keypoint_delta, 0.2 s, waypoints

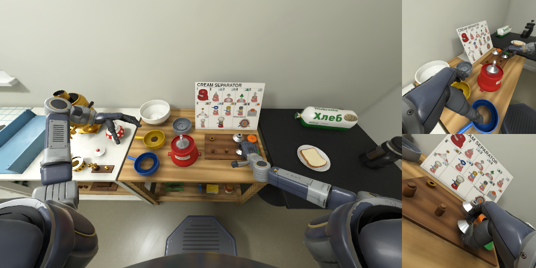R 235 678 399, 0 93 37, 1 -37 93, 37, tips 15 21 124, 23 74 125, 6 74 125, -10 41 65, -21 39 59. L -330 482 379, 48 82 -31, -55 0 -83, 96, tips 15 12 123, 21 -106 124, 4 -106 125, -13 -107 122, -28 -104 102. Base. Head 0 52. Camera 712, 0 79 61, 100 0 0

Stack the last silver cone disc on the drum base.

R500500500500504490500496510t500495501i500506500m500504500r500499501l500500500 L500500500t500500500i500500500m500500500 B500500500 E501500
